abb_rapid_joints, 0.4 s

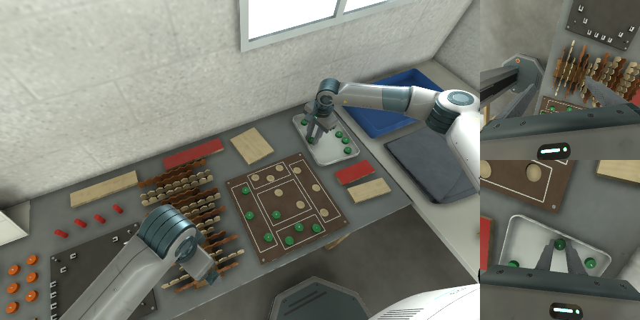R joints 85 31 -96 76 -93 81 -55, 714 -222 22, 0 0 -100, 98 18 0, 29. L joints 113 73 -97 135 105 -96 -3, 405 361 217, 0 0 -100, 90 43 0, 128. Torso joints 721. Base. Camera 245 292 880, 50 -19 -85, -41 -91 -3
T_ROB_R: MoveAbsJ [84.7,31.2,-95.5,75.7,-92.5,80.7,-55.4], vmax, fine, tool0;
T_ROB_R: g_MoveTo 28.7;
T_ROB_L: MoveAbsJ [112.9,73.1,-96.7,134.7,105.2,-96.0,-2.7], vmax, fine, tool0;
T_ROB_L: g_MoveTo 128.0;
Set_torso [721.3];
Set_base [0.0,0.0,0.0];

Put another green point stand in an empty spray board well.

T_ROB_R: MoveAbsJ [87.2,31.0,-95.3,77.7,-91.5,82.7,-53.4], vmax, fine, tool0;
T_ROB_R: g_MoveTo 18.4;
T_ROB_L: MoveAbsJ [113.0,73.1,-96.7,134.7,105.3,-96.0,-2.7], vmax, fine, tool0;
